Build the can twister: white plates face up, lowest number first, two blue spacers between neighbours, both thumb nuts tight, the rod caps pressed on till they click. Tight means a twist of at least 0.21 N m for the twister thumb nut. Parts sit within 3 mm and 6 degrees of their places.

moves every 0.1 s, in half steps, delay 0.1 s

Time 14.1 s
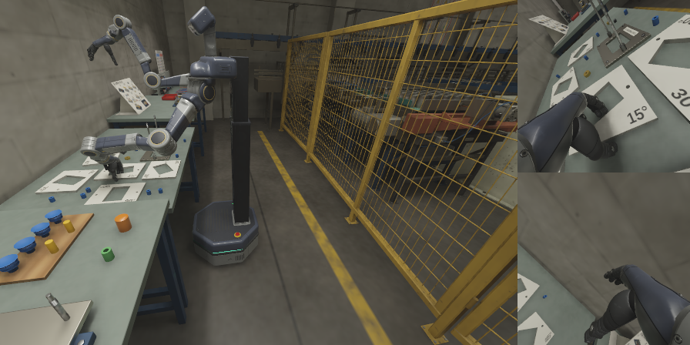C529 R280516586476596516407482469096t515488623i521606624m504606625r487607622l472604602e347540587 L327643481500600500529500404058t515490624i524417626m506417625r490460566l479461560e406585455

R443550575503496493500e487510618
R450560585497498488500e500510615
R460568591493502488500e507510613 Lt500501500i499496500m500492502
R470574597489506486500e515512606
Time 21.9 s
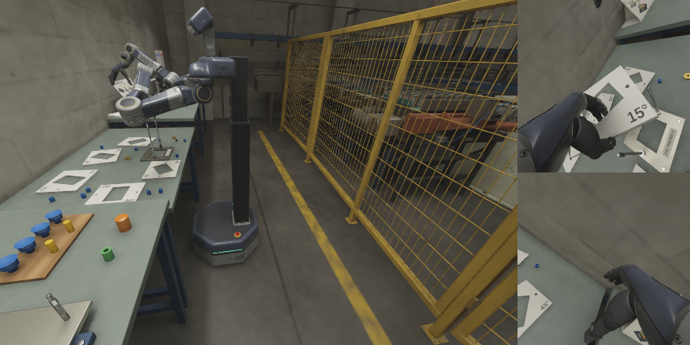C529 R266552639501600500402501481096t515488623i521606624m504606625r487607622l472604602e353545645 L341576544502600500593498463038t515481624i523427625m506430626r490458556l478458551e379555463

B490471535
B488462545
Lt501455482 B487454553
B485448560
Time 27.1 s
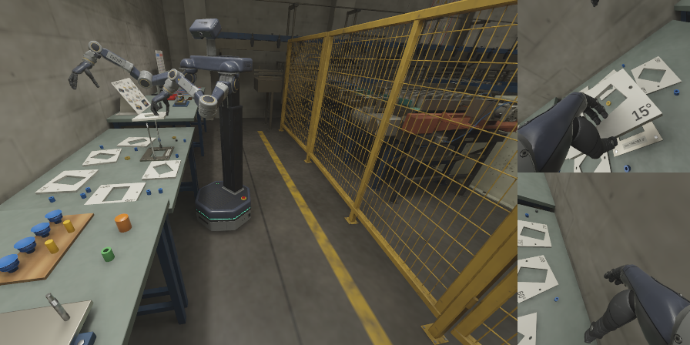C529 R241552589500600500436501423096t515488623i521606624m504606625r487607622l472604602e305545649 L359583567498600500595502530035t519482624i521430625m499435624r490457556l478458551e440561525

L499498517t498455482m506524487
Lt495461484i500509498m507537480
Lt500470485i500508498m504525490
Lt503484493i499513496m500506502
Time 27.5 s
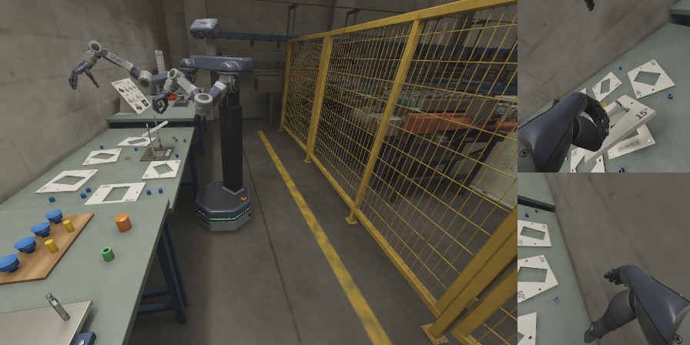C529 R241552589500600500436500423096t515488623i521606624m504606625r487607622l472604602e305545649 L358583572498600500595502530000t517450615i522443622m505455614r490457556l478458551e435559526

Lt498517510i501496503m501487512r500503510l501503509
Lt498515509i501497503m501489510
Lt498511507i501500502m502492507
Lt498502502i501504500m501498502
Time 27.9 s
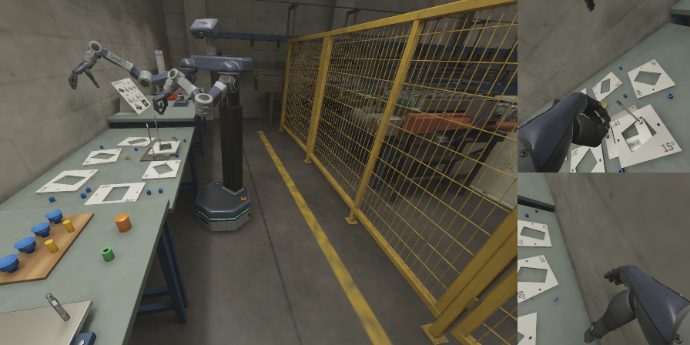C529 R241552589500600500436501423096t515488623i521606624m504606625r487607622l472604602e305545649 L358583572498600500595502530000t517456622i523440625m505452623r490460564l479461558e435559526

Lt499497501i500506500
Li500506500
Li500505500
L507504503t500508500i500495500m500491500
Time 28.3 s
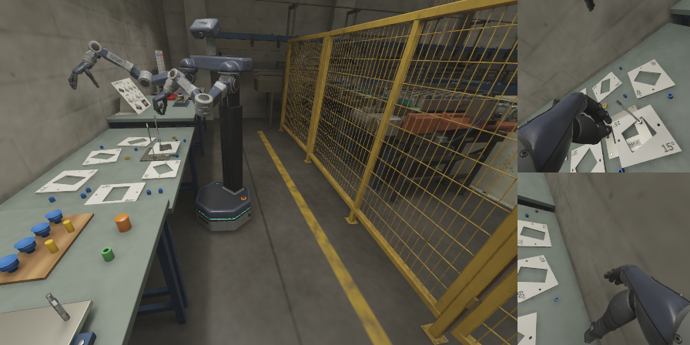C529 R241552589500600500436501423096t515488623i521606624m504606625r487607622l472604602e305545649 L358583572498600500595502530000t515458625i524445626m506449626r490460566l479461560e435559526

L520518509t500517499i500483500m500484500
L532532513501500498500t500524500i500480500m500476500
L535544514t500525500i500477500m500476500
L531554514499500497500i500484500
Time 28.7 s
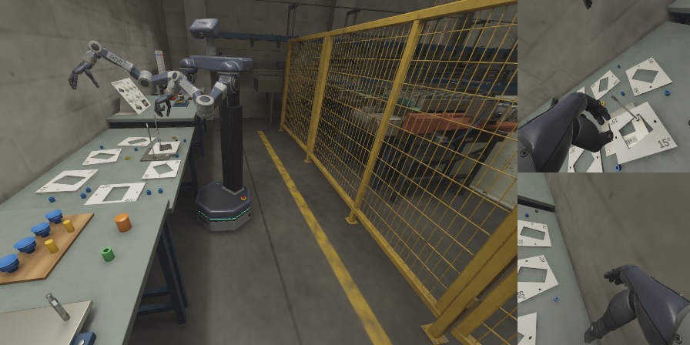C529 R241552589500600500436501423096t515488623i521606624m504606625r487607622l472604602e305545649 L361587573499600500595501530026t515473625i524432626m506432626r490460566l479461560e438562526

L521560512e525532503
L513564506e526530506
L507566503e524532509
L505566503e524532509
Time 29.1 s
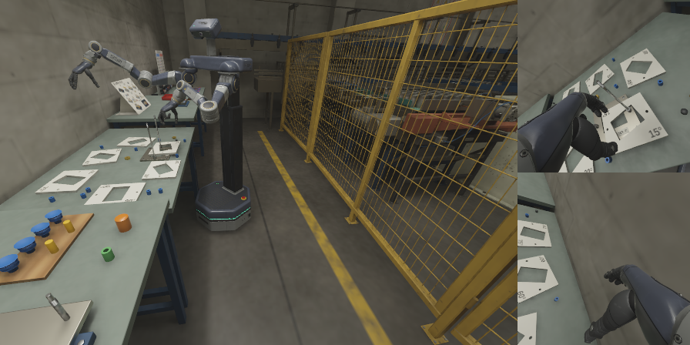C529 R241552589500600500436500423096t515488623i521606624m504606625r487607622l472604602e305545649 L366600575500600500595500530059t515490625i524416626m506417625r490460566l479461560e443569528

L505566503e524530509
L504566502e524530511
L504564502e523528513
L504560502e519524511
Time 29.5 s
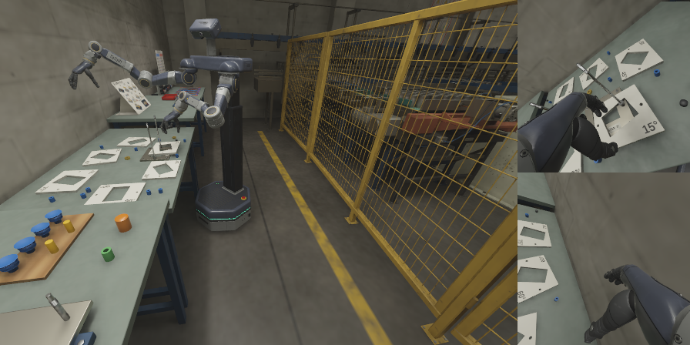C529 R241552589500600500436501423096t515488623i521606624m504606625r487607622l472604602e305545649 L366615576500600499595500530059t515490625i524416626m506416625r490460566l479461560e448576530

L503550504
L504534502
L504516502
L504506500
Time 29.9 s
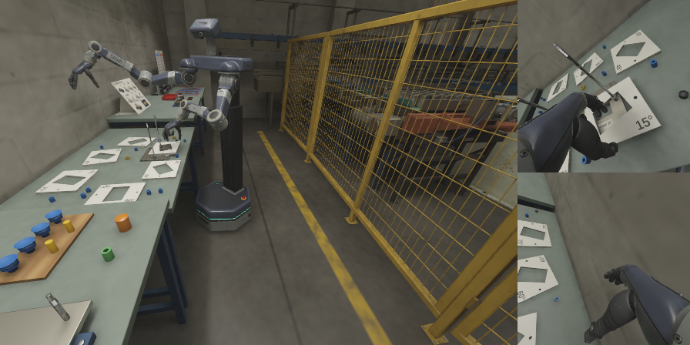C529 R241552589500600500436501423096t515488623i521606624m504606625r487607622l472604602e305545649 L366626576500600499595500530059t515490625i524416626m506416625r490460566l479461560e451581532

hold
hold
L502514501502500501500
L500532500
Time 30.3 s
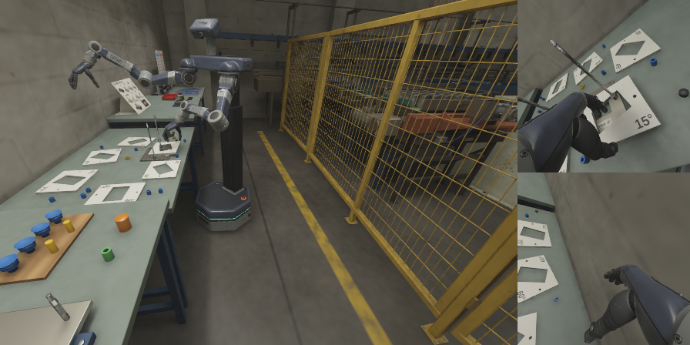C529 R241552589500600500436500423096t515488623i521606624m504606625r487607622l472604602e305545649 L366627576500600499595500530059t515490625i524416626m506416625r490460566l479461560e452581532

L500542500
L502542501e506510507
L504536502
L502526501
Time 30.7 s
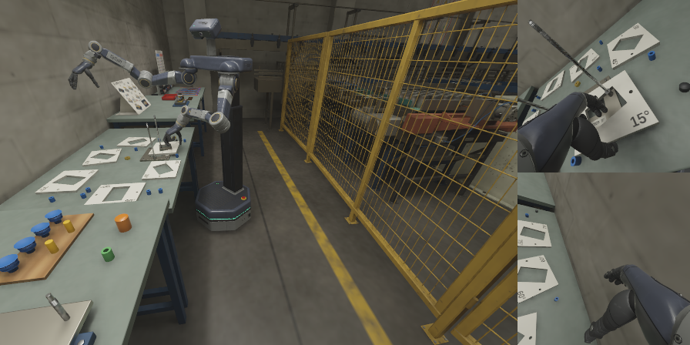C529 R241552589500600500436501423096t515488623i521606624m504606625r487607622l472604602e305545649 L366634576500600500595500530059t515490625i524416626m506416625r490460566l479461560e453584534

L502516501
L503508499
hold
hold
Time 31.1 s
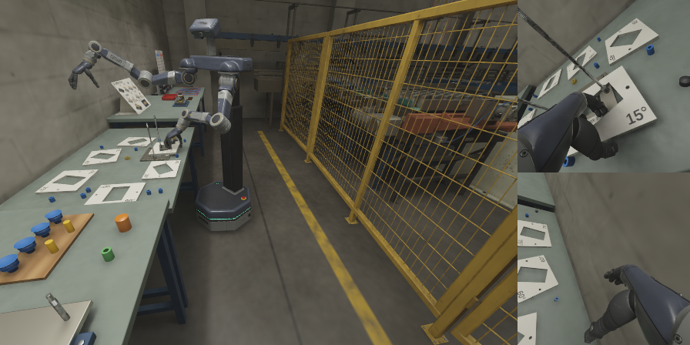C529 R241552589500600500436500423096t515488623i521606624m504606625r487607622l472604602e305545649 L366640576500600500595500530059t515490625i524416626m506416625r490460566l479461560e454586535

hold
Lt500495500i500504500m500505500
hold
Lt500495500i500504500m500505500
Lt500496500i500505500m500505500
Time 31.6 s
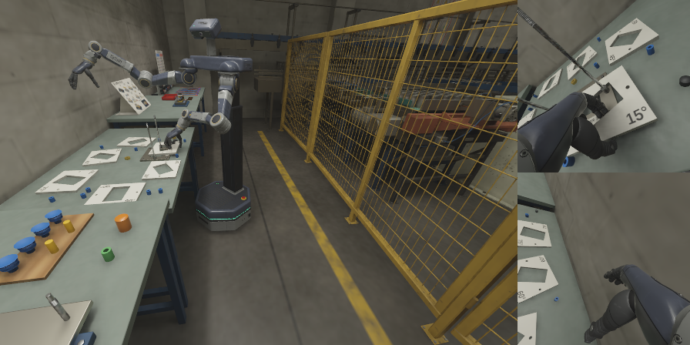C529 R241552589500600500436501423096t515488623i521606624m504606625r487607622l472604602e305545649 L366640576500600500595500530051t515486625i524420626m506421625r490460566l479461560e454586535

Lt500496500i500506500m500505500
Lt500496500i500506500m500505500
Lt500501500i500506500m500505500
Li500502500m500505500
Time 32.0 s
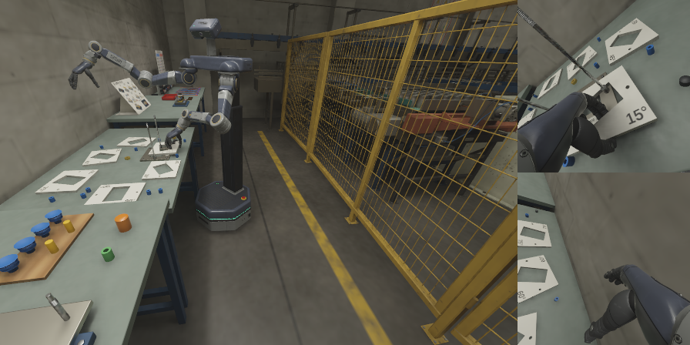C529 R241552589500600500436500423096t515488623i521606624m504606625r487607622l472604602e305545649 L366640576500600500595500530043t515484625i524425626m506427626r490460566l479461560e454586535

Lt500491499i499506499m500504499
Lt502472494i498513497m500510496r500499498l500499498
Lt504457485i497521494m499517493r500500497l501500497
Lt505453481i497524492m499520491r500500497l501500497
L502490501t505453481i498526492m499522491r500500497l501499497
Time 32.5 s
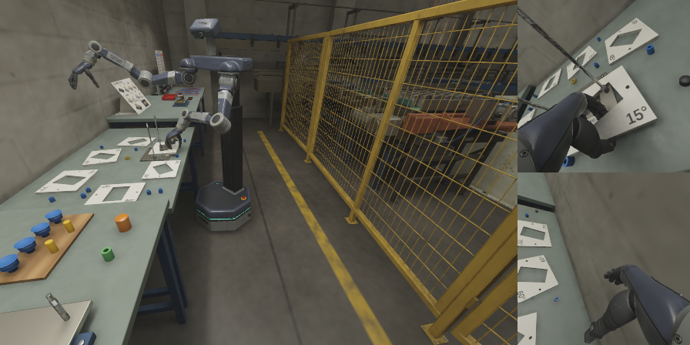C529 R241552589500600500436500423096t515488623i521606624m504606625r487607622l472604602e305545649 L366640576500600500595500530039t515482624i523427626m506429625r490460564l479461557e454586535

L500476500r500500497l501500497
L496464498r500500497l500500498
L494456499r500499497l500500498
L491448500e479480488
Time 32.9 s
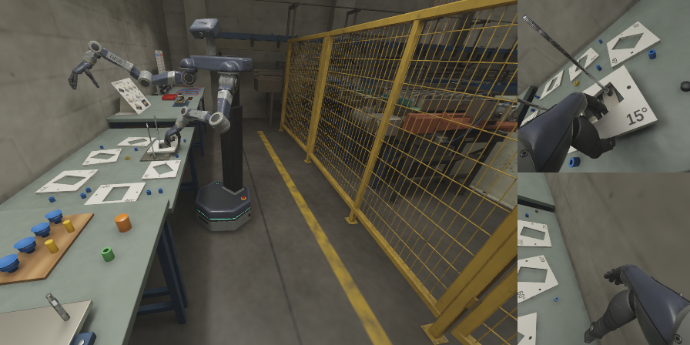C529 R241552589500600500436501423096t515488623i521606624m504606625r487607622l472604602e305545649 L365636576500600500595500530038t514481624i525427626m506429625r490460560l479461555e453584534

L487442500m499523490r500499497l500499498e471474486
L487448500
L491458500
L496472500t507454481r500499499l500499499
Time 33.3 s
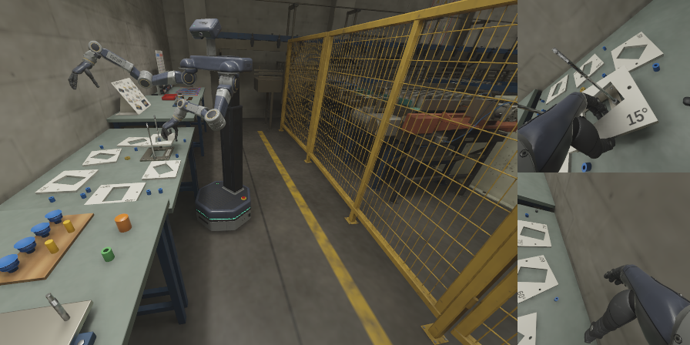C529 R241552589500600500436501423096t515488623i521606624m504606625r487607622l472604602e305545649 L362624576500600500595500530038t514481624i525427626m507429625r490459557l478460552e448580532

L498486499
L501492498
L503496499t507454481r500499499
hold
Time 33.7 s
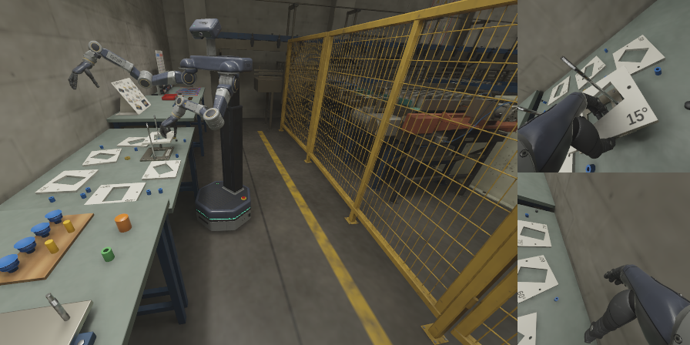C529 R241552589500600500436500423096t515488623i521606624m504606625r487607622l472604602e305545649 L361621576500600500595500530038t515481624i525427626m507429625r490458556l478459551e446579532

hold
L502478501
L502456501499498502500
L500436500500498504500e484472488
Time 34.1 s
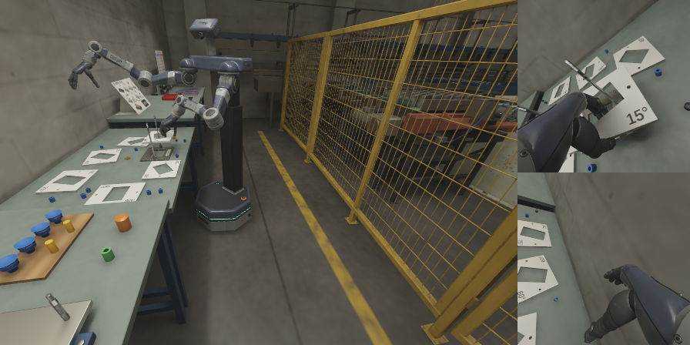C529 R241552589500600500436501423096t515488623i521606624m504606625r487607622l472604602e305545649 L361620576500600500595500530038t515481625i525427626m507429625r490457556l478459551e446578532

L500422500500498504500
L498412499498498504500
L498410499498498504500
L500410500500498504500e474456490
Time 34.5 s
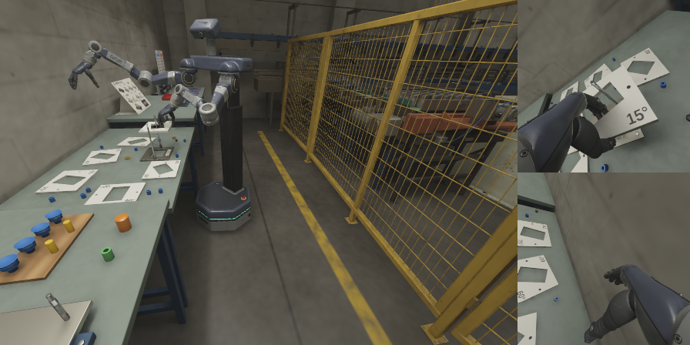C529 R241552589500600500436501423096t515488623i521606624m504606625r487607622l472604602e305545649 L360601576498600500595502532038t515481625i525427626m507429625r490457556l478459551e441572529

L500412500500498504500e474452490
L500416496498498504500e475454493
L500426491498498504500e483462494
L502454472t507454480e509480491
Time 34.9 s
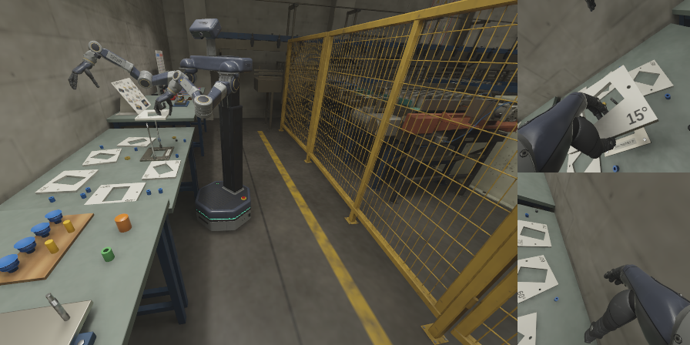C529 R241552589500600500436501423096t515488623i521606624m504606625r487607622l472604602e305545649 L360583575496600500594504534038t515481625i525427626m507429625r490457556l478459551e434562527

L504484453e534500489
L506500445e544510490
L504506449e542512491
L503512464
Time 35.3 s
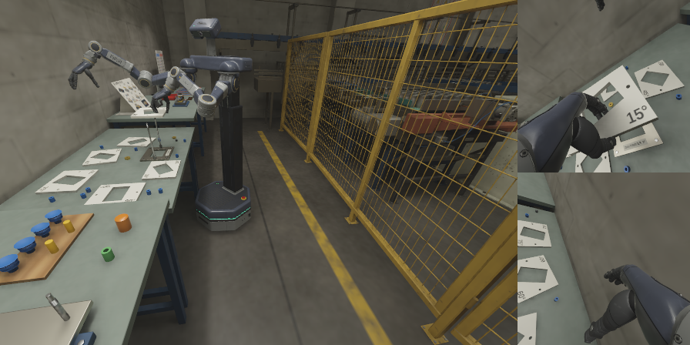C529 R241552589500600500436500423096t515488623i521606624m504606625r487607622l472604602e305545649 L360579565495600500594504534038t516481624i525427626m507429625r490457556l478459551e440560525

L504514482
L503510495
L503504499
L503502499t506455481i495527491
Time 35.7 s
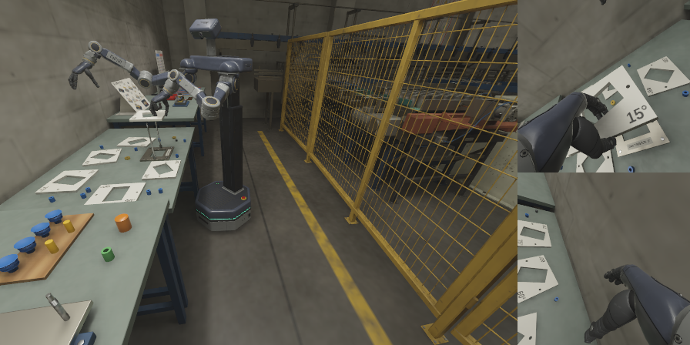C529 R241552589500600500436501423096t515488623i521606624m504606625r487607622l472604602e305545649 L360582561495600499594505534038t517481624i525427626m507429625r490457556l478459551e444562525

L504502500
hold
hold
hold
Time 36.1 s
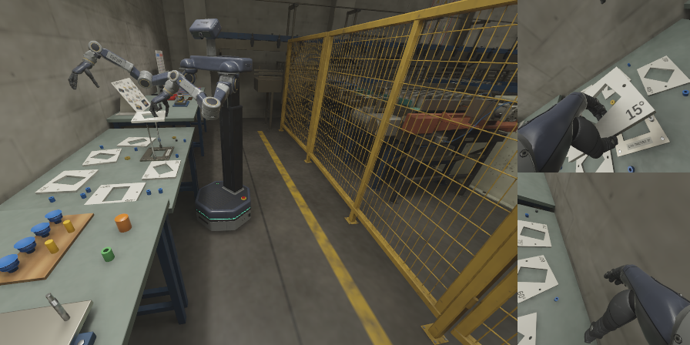C529 R241552589500600500436501423096t515488623i521606624m504606625r487607622l472604602e305545649 L360583561495600500594505534038t520481624i522426626m506430625r490457556l478459551e445563525

Lt500458484i499525492m499519492
Lt499461486i500524493m499518493
Lt498463487i499523493m499517493
Lt499464488i499522494m500516493
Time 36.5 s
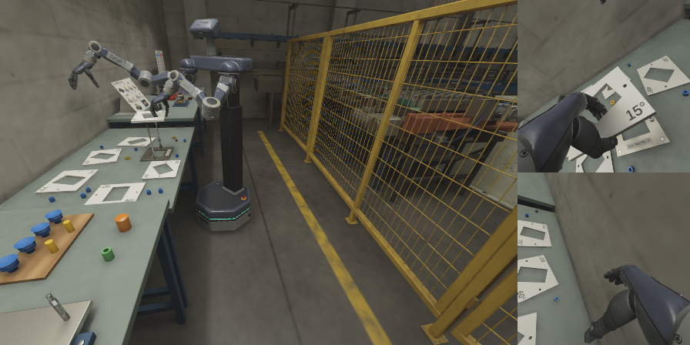C529 R241552589500600500436501423096t515488623i521606624m504606625r487607622l472604602e305545649 L360583561495600500594505534038t518481624i524427626m506430625r490457556l478459551e445563525

Lt500465489i498521495
Li498520494
Lt502466490i498519495m499516494
hold
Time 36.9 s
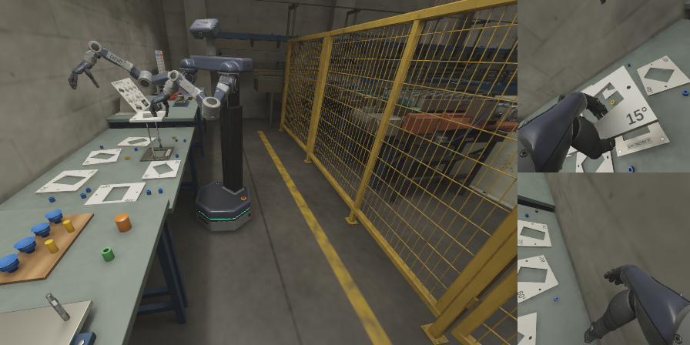C529 R241552589500600500436501423096t515488623i521606624m504606625r487607622l472604602e305545649 L360583561495600499594505534039t514482624i524427626m507429626r490457556l478459551e445563525

Lt504466490
Lt504467490
Li497518495
hold
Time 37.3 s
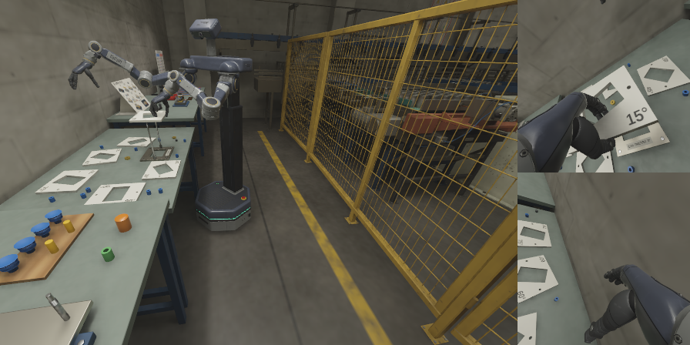C529 R241552589500600500436501423096t515488623i521606624m504606625r487607622l472604602e305545649 L360583561495600499594505534039t514482624i525427626m507429626r490457556l478459551e445563525

hold
hold
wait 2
L502504501496502503500
L501512503
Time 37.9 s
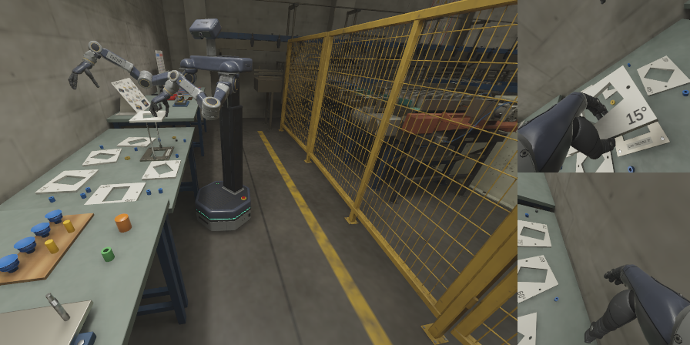C529 R241552589500600500436501423096t515488623i521606624m504606625r487607622l472604602e305545649 L360583561495600499594505534039t515482624i524427626m507429626r490457556l478459551e445563525

L503512504496502503500
L504508502
L503508499
L503508499
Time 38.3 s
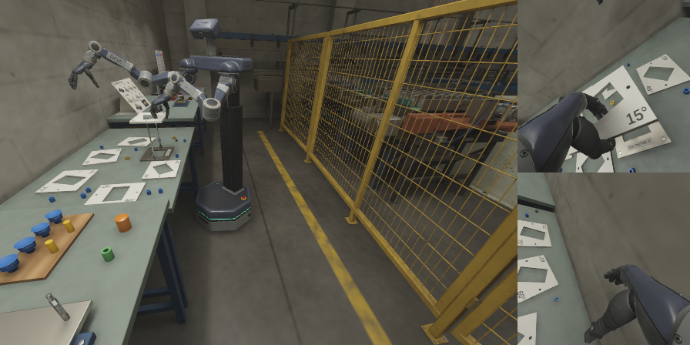C529 R241552589500600500436501423096t515488623i521606624m504606625r487607622l472604602e305545649 L360586561494600497594506533039t515482624i524427626m507429626r490457556l478459551e446565525

L504504500t505467490
L504500502
hold
hold
